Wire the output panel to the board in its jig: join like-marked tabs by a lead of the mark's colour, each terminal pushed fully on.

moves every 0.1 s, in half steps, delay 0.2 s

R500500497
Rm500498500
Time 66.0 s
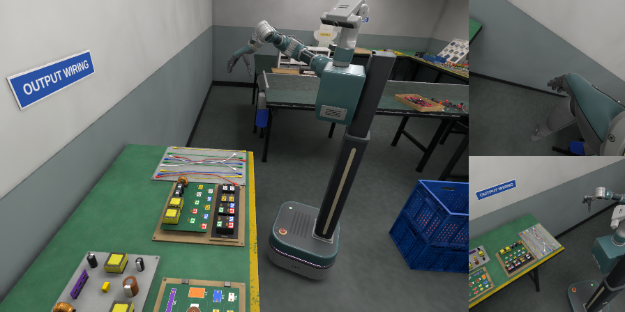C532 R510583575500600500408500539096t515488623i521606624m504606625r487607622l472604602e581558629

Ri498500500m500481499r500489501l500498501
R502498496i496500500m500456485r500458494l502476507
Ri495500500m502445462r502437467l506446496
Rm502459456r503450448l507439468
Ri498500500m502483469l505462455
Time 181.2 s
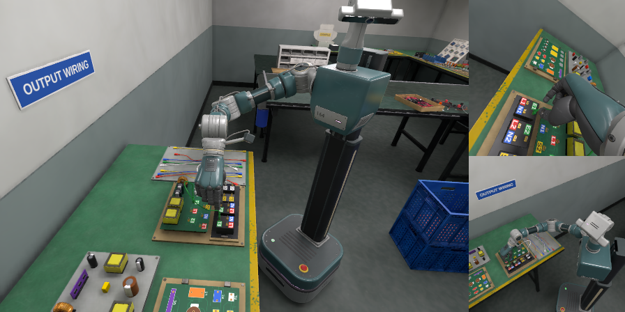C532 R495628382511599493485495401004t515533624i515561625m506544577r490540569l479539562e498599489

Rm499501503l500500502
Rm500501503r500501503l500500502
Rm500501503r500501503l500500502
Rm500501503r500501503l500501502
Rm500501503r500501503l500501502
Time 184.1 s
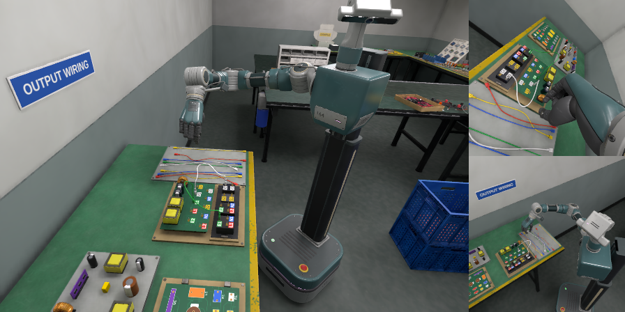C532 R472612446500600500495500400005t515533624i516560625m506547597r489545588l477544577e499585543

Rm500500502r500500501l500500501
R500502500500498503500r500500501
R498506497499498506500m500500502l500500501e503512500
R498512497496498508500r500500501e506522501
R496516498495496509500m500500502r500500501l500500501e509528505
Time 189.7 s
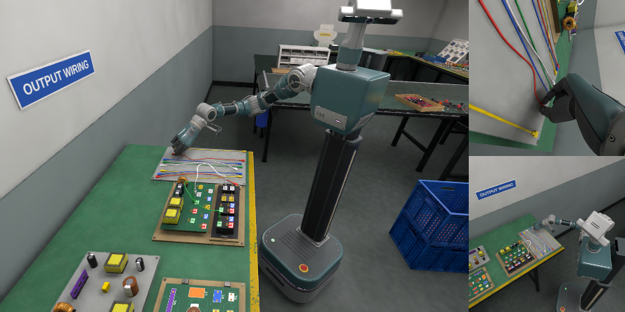C532 R441651485436577508489501401000t515538624i517556625m506544574r490540566l478539559e533621560

R471498502500496500500
R471498502
R471498502
R473498501500496500500
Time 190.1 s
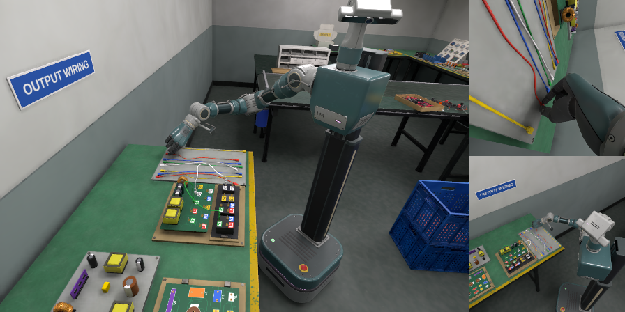C532 R434651485436577506492501400000t515538624i516556625m506544574r490540566l478539559e528619558

R476498501
R484498502
hold
hold
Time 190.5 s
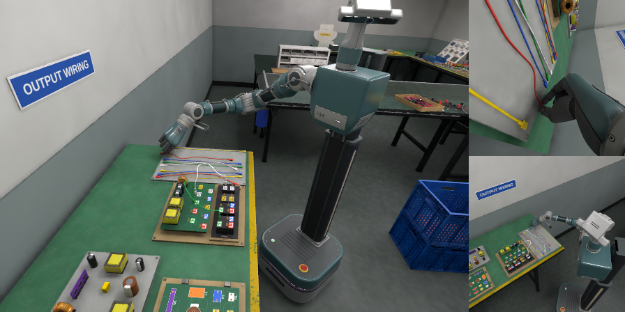C532 R429651486437577505493501400000t515538624i516556625m506544574r490540566l478539559e525618555

hold
Rt500498500i500501500
Rt500493500i499507500
Rt500492500i499508500
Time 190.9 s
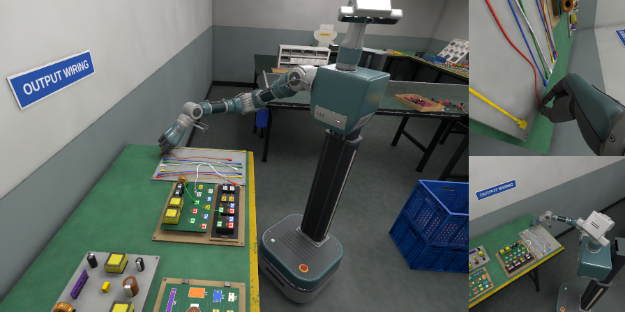C532 R429651486436577505493501400000t515538624i516556625m506544574r490540566l478539559e525618556

R503498498i499506500
hold
hold
hold
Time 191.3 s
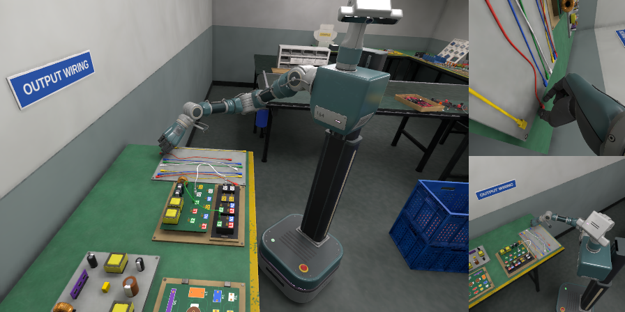C532 R429651486436577505493501400008t515530624i515563625m506544574r490540566l478539559e525618555

hold
R496502501497500502500
R491506502494500502500
R491508502493500501500
R494508499
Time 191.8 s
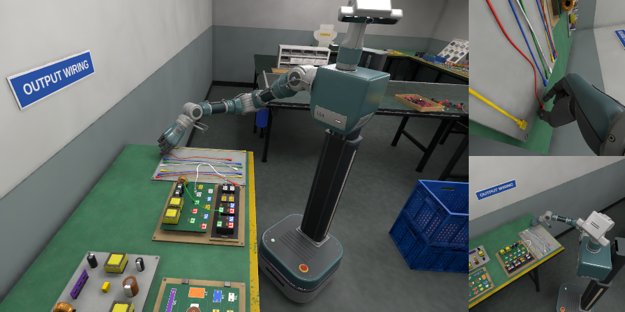C532 R427652486436577503493499400008t515530624i515563625m506544574r490540566l478539559e525618555

R497504500496500501500
hold
hold
hold
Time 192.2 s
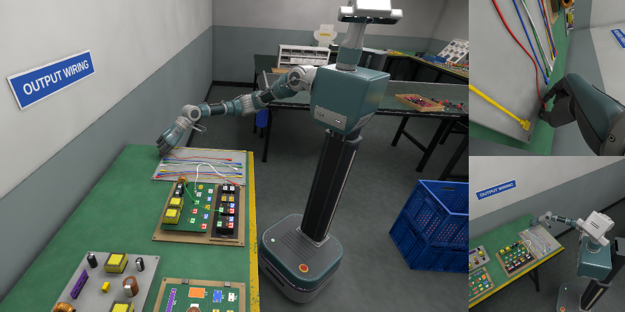C532 R426653486436577501493496400009t515530624i515563625m506544574r490540566l478539559e525619554

R506498501t500505500i500496500
R507496499
R507496499t500505500i500495500
Rt500505500i501495500
Ri501495500
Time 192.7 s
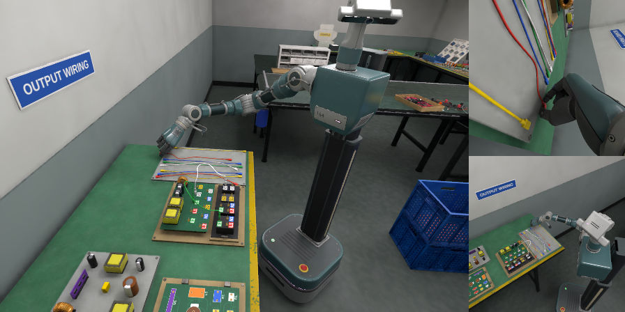C532 R427653486436577501493496400002t515534624i516559625m506544574r490540566l478539559e525619555

Rt500501499i500498499
Rt501506498i501494498m500500499r500500499l501500499
Rt501510496i501491496m500500497r500500497l501500497
hold
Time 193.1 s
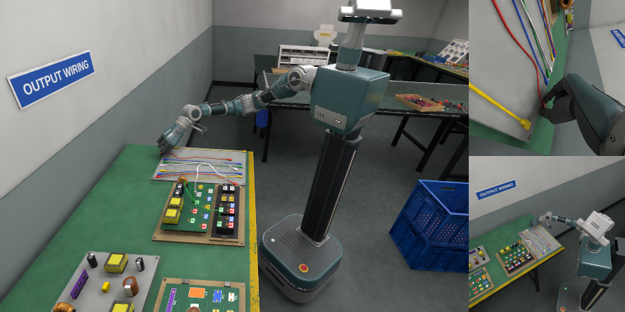C532 R427653486436577501493496400001t515535624i516557625m506544574r490540566l478539559e525619555

Rt501510497i501491497m500500497r500500497
R503496500t502512497i502489497m500500497r500500497l501500498
R504484499504498499500t502514496i502487496m500500497l501501498
R508470497509496498500i502487495m500500497r500500497l500500498
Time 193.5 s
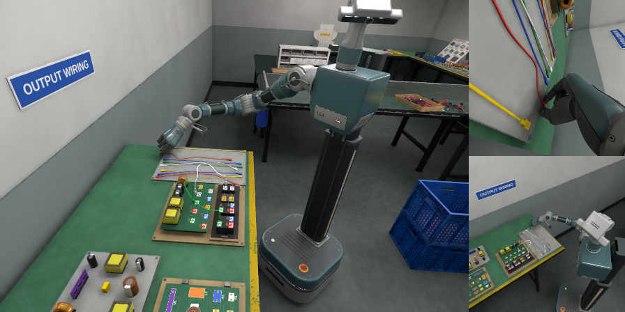C532 R427653486436577501493496400000t515536624i516557625m506544570r490540562l479540556e525619555

R521448494509496495500t502514495i503486494m500500497r500500497l500500498e488478507
R537430492504498492500m500500497l500500498
R550414489500500487500
R557408489501500484500m500500497r500501498l500501498
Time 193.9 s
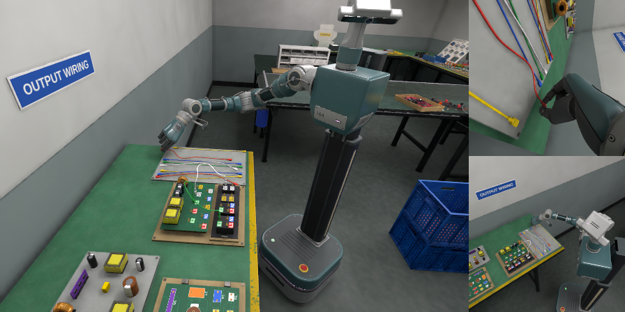C532 R431643485438579503496501400000t515536624i517556625m506544566r490540559l479540553e523614557

R559404488501500484500
R560404486499500486500
R560402486498500484500m500501499r500501499l500501499
R561402488499500483500
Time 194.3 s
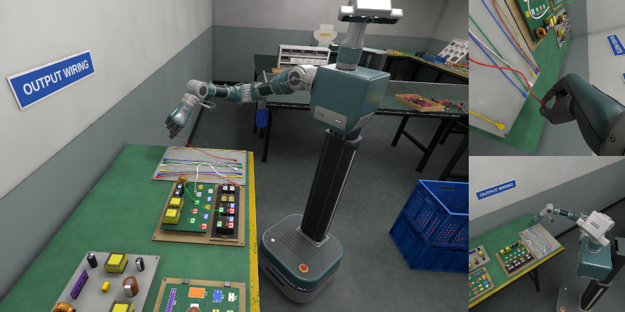C532 R443623482447585503496501400000t515536624i518556625m506544563r490541557l478541551e520605562

R559402488499500483500
R559404488501500484500t503514495i500487495r499502499
R560404486501500484500
R560404486498500484500
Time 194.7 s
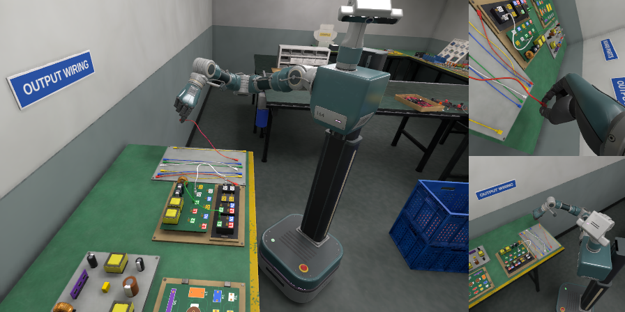C532 R456603480457590503496501400000t515536624i517556625m506545563r490542556l478542551e516594563

R562404485498500484500
R562408482499500486500e468468472
R566412474499500486500e457490447
R570420463499500486500
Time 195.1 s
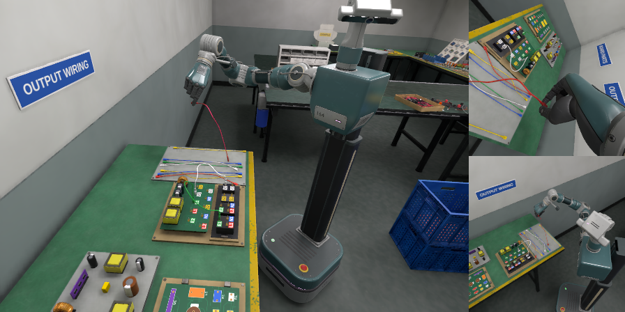C532 R469583477468595503495501400000t516536624i516557625m506545563r490543556l478542550e510583560

R577430453500500487500
R584442445499500488500e457478432
R586456438498498491500e466468443
R588468434499498493500e471462446
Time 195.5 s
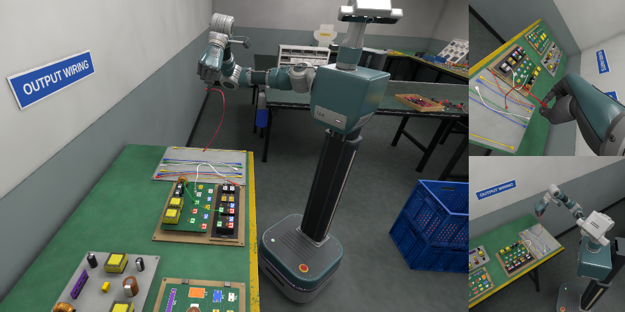C532 R485569468477597502495501400000t516536624i516557625m506545563r490543556l478542550e499581545

R587478430499500493500e474458444
R584484425499500493500e475462436
R578486422499500493500e476468420
R574488415498500494500
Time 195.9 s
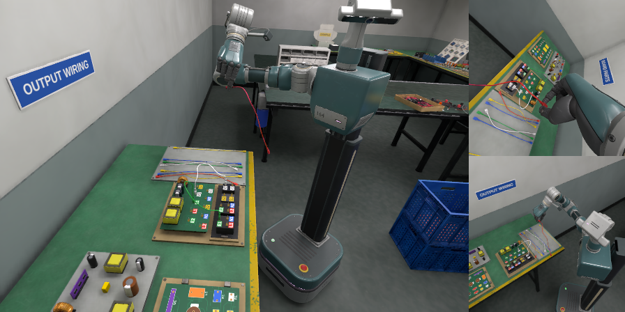C532 R503564453482598502496502400000t516536624i516557625m506545563r490543556l478542550e493572531

R566492409498500494500
R558494402498500494500e494462414
R547498398498500494500e501464416
R539500397499500496500e504478411
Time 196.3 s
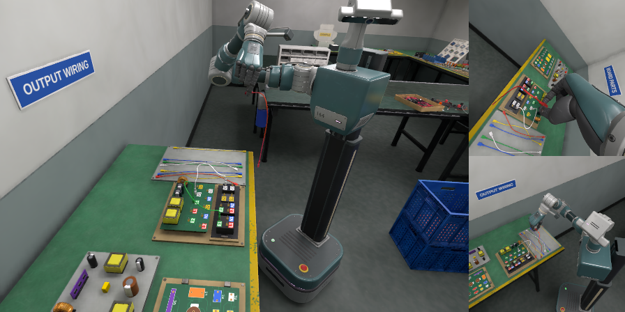C532 R517562433486599502496502400000t516536624i516557625m506545563r490543556l478542550e490565510

R531506393499500496500
R525510392498500497500
R522526397496500495500
R519544404496502495500
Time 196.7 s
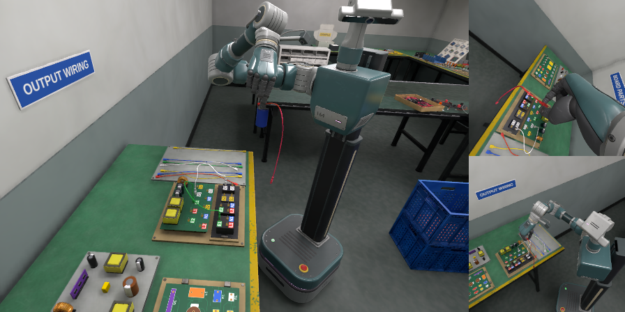C532 R524563410490599502496502400000t516536624i516557625m506545563r490543556l478542550e492561490

R514568423495504494500
R511588446494504492500
R506604472494506492500e503584500
R504610489494506492500e500590520
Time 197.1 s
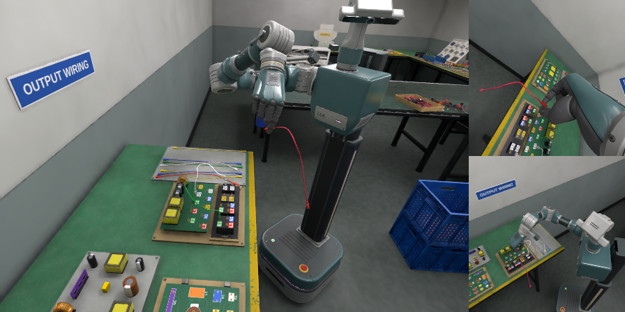C532 R527577393495600500493500400000t516536624i516557625m506545563r490543556l478542550e494569480

R498610497494506492500e498582537
R487608500494506492500
R462598499493506488500t500514495
R436584496495506484500
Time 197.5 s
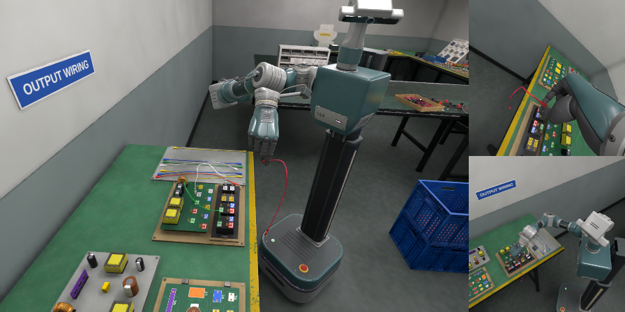C532 R526601392501600496489496401000t516536624i516557625m506545563r490543556l478542550e494586485

R412562495495504481500
R398542496497502480500
R392534498498502481500
R394538501498502481500
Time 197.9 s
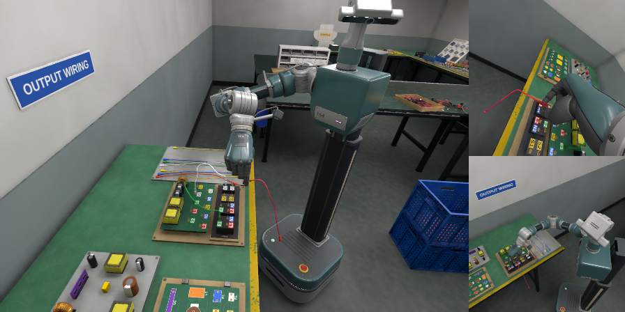C532 R509615391514599493485495401000t514537624i516557625m506545563r490543556l478542550e495596495

R406552507498500484500
R422560510497500487500
R455542507t503514496i502486495
R487514503
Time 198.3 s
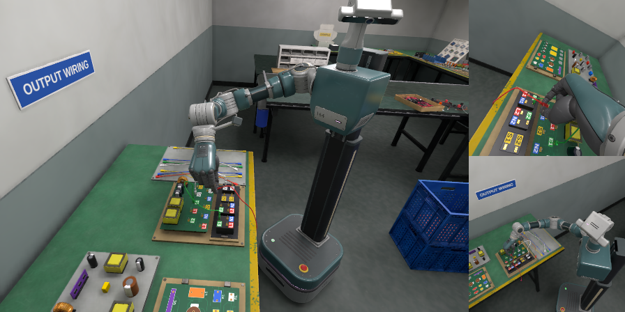C532 R488626392527596492485496401000t514537624i516557625m506545563r490543556l478542550e496600498

hold
R504498499
hold
R500500500
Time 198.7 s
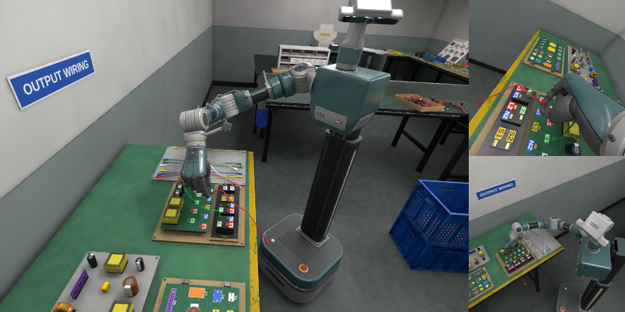C532 R486628392527596492484496401000t515537624i516557625m506545563r490543556l478542550e496600498

R482524503499500496500
R459554509500500490500
R453562511500500490500
R465548510501500494500
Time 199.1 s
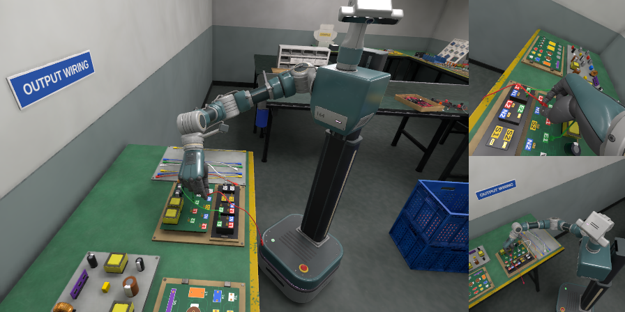C532 R482633393531595491484496401000t515537624i516557625m506545563r490543556l478542550e497602497

R482524506
R497508502500502500500
hold
R503500500500500500500
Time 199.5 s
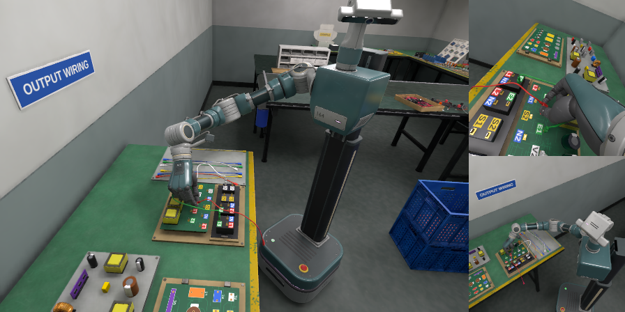C532 R476640395533594491484497401000t515537624i516557625m506545563r490543556l478542550e498604496

hold
hold
hold
hold
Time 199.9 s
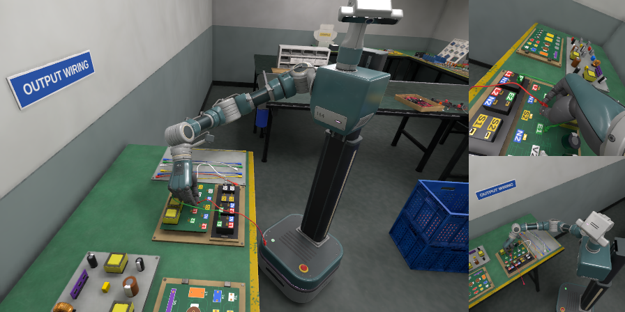C532 R476640395533594491484497401000t515537624i516557625m506545563r490543556l478542550e498604496

hold
hold
hold
R492514499
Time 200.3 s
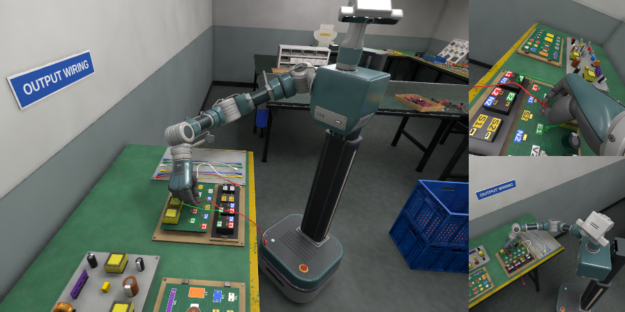C532 R477640395533594491484497401000t515537624i516557625m506545563r490543556l478542550e498604496

R483528498
R487524500
R494508502
R498498501501500504500
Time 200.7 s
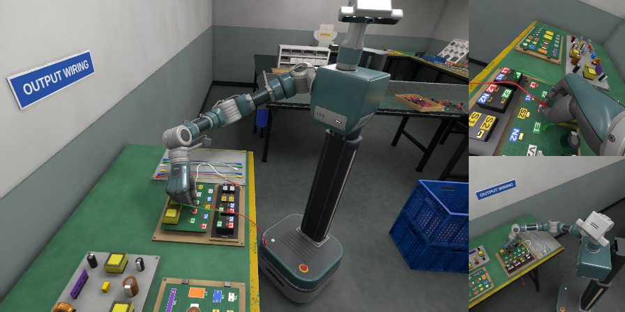C532 R474644394534594491484497401000t515537624i516557625m506545563r490543556l478542550e499605494

R498498501501500507500
R498496501500500510500
R498498501500500510500
R498498501500500510500
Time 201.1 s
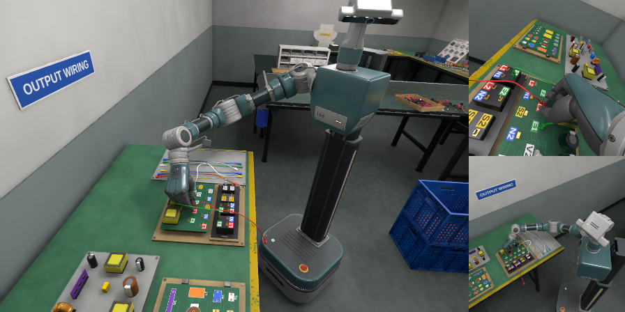C532 R473644394530595492484496401000t516537624i516557625m506545563r490543556l478542550e499605495

R498498501500502510500
R498498501500502510500
R498498501500500510500e495492506
R498500501500500510500
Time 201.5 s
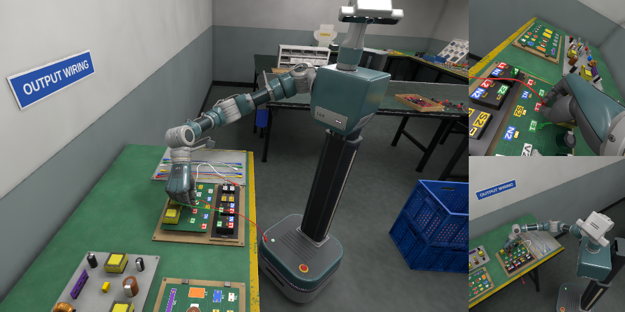C532 R473644394523597492484495401000t516537624i516557625m506545563r490543556l478542550e499605496

R498500501502500509500
hold
hold
R500502503
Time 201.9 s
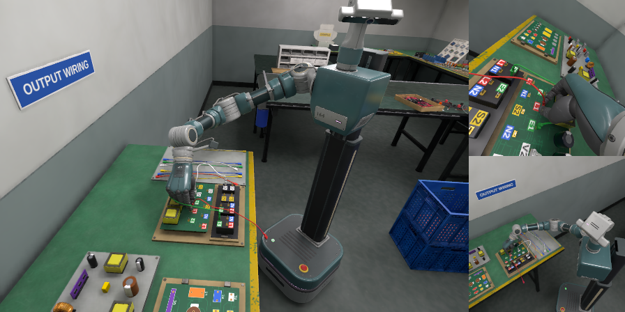C532 R472644395518598492485495401000t517537625i516557625m506545563r490543556l478542550e498604497

hold
hold
hold
hold
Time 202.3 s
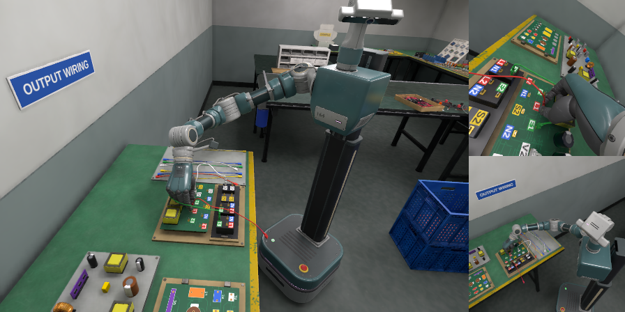C532 R472644395518598492485495401000t517537625i516557625m506545563r490543556l478542550e498604497

R498502501500496503500i503485495
R496500501500490503500t500516494i503484494
R496502501
Ri502483493
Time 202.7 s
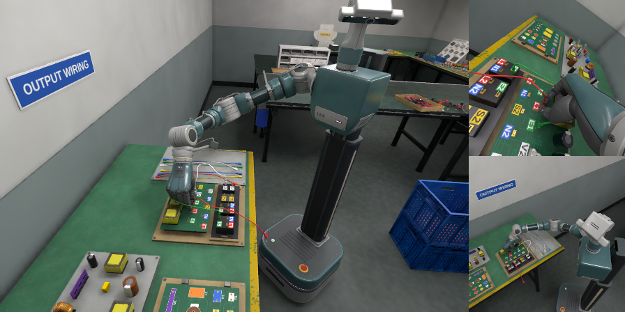C532 R472644395517598492489494401000t517537624i517557626m506545563r490543556l478542550e498604497

hold
hold
hold
hold
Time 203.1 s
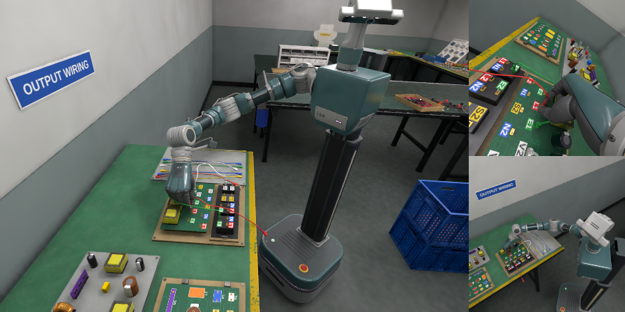C532 R472644395517598493490494401000t517536624i516556625m506545563r490543556l478542550e498604496

R501504502
R501506502t501523491i504478490
R501510502t501524490i504476489
R500512503i504476489
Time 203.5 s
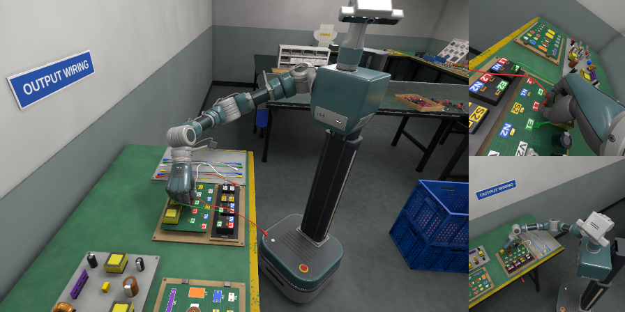C532 R472644395517598492490494401000t517537624i516556625m506545563r490543556l478542550e498604496

Rt501524490
hold
hold
hold
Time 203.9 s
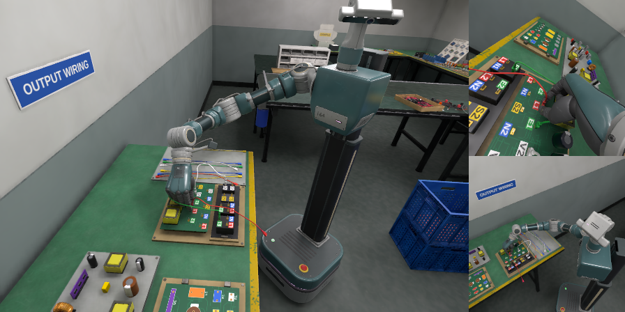C532 R472644395517598492490494401000t517537624i518556626m506545563r490543556l478542550e498604496

R500508500t502527488i504473487
Ri504472486
R501510502t502528487
R501512502
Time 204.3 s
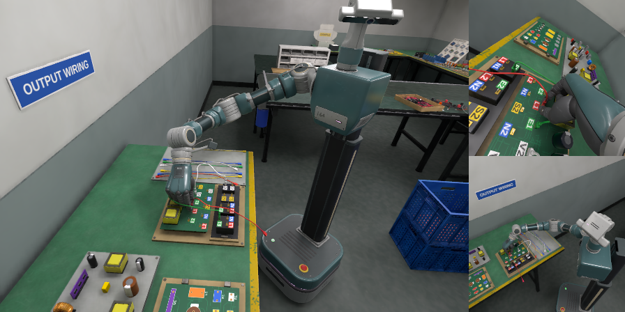C532 R472644395517598492490494401000t517537624i516556625m506545563r490543556l478542550e498604496

R500516503
R501518502
R501518502
hold
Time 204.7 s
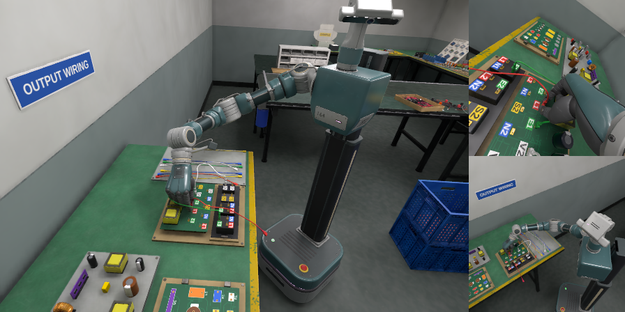C532 R472645395517598492490494401000t517537624i516556625m506545563r490543556l478542550e498604496

hold
hold
hold
hold
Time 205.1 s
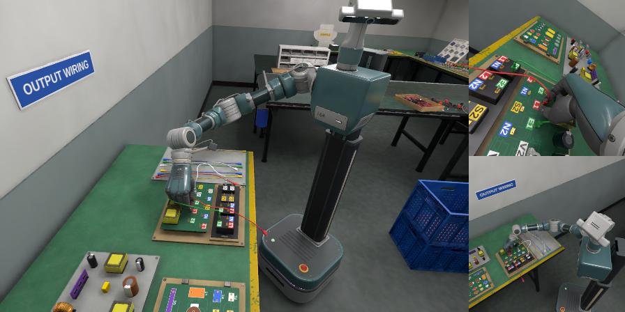C532 R472645395517598492490494401000t517537624i516556625m506545563r490543556l478542550e498604496

R502516503t502531485i506469483
R502518503t503534483i507466481
R502520503t503535482i507466480
R504522502
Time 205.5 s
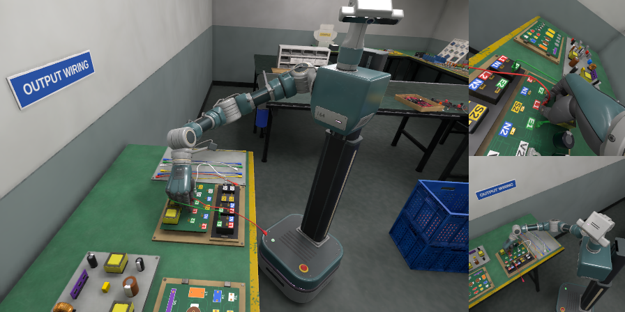C532 R472646395517598492489494401000t517537624i516556625m506545563r490543556l478542550e498605496

hold
hold
R503506500t503534483i507466481
R503494500t501526488i505474487m500500502r500499502l500499501
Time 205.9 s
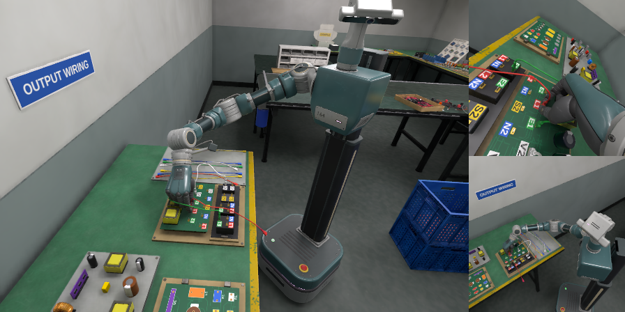C532 R472646395517598492489493401000t517537624i516556625m506545563r490543556l478542550e499605496

R503494500t499510496i501491496m500499507r500498507l501499503
R503494500t498498500i500503500r500498506l501498507
R503496500500500500500t498497500i499505500l500499505
Rt498497500m500500502r500500502l500499504
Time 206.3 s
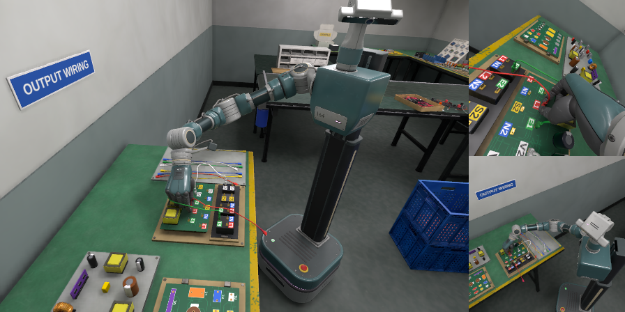C532 R472645395517598493490495401000t517536624i516557625m506544568r490541561l479540554e498604496

Rt498497500i499503500m500500502r500500502l500500503
Ri500501500m500500502r500500502l501500504
R504496499m500500502r500500502l501500504
R504488502502504506500i500499500m500500502r500500502l501499503
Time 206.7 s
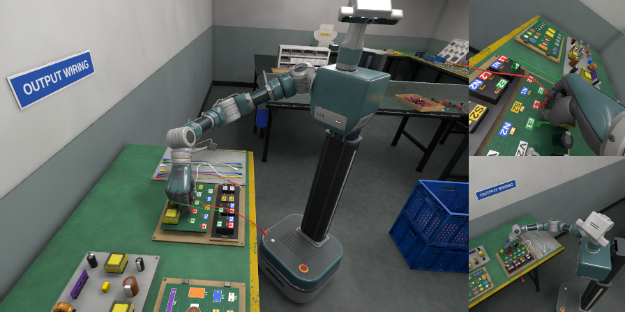C532 R472645395517598493490495401005t514533624i515561625m506544571r490541564l479539559e498604496

R505480504503510510500
R505484504
Rt501501500m500499501
hold
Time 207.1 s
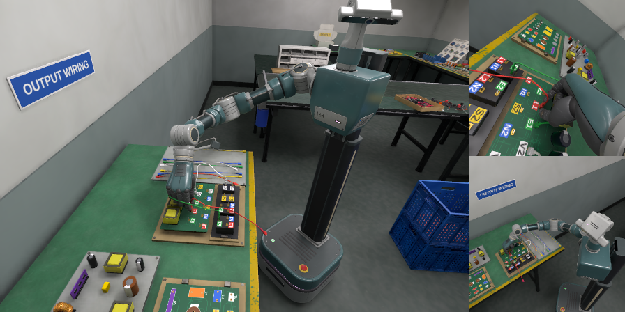C532 R472642395512599493485495401005t514532624i516560625m506544573r490540566l479539562e497603498

hold
R502478499t500497500i499504500
R502456499l500500499
R502430499t500497500
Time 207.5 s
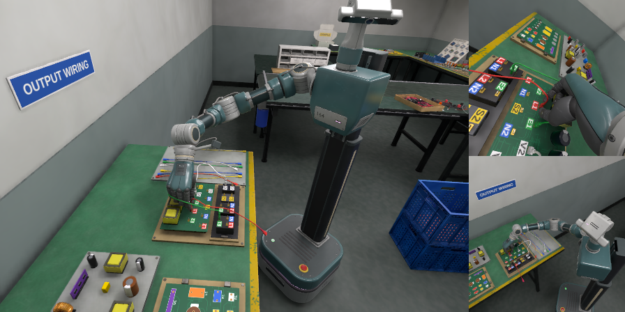C532 R472641395513599494485496401004t515532624i515561625m506543574r490540566l479539562e497603498

R502414499i500502500l500500499
R499394496l499500499e483448488
R502380493498500504500
R529382498499500511500r500500501l499501499
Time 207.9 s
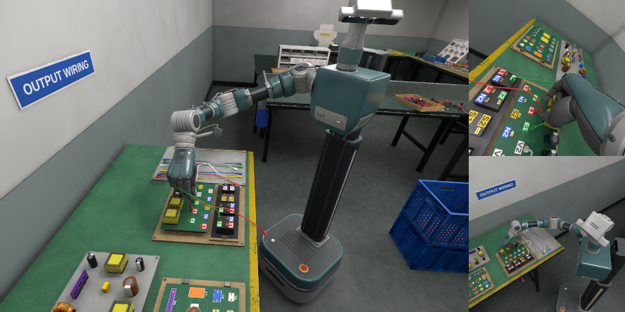C532 R474627395514599495486497401008t515530624i515563625m506543574r490540565l480538560e495596497

R573430509505496514500
R599468514505494516500
R612496517505492516500
R616510519506492518500l500500501
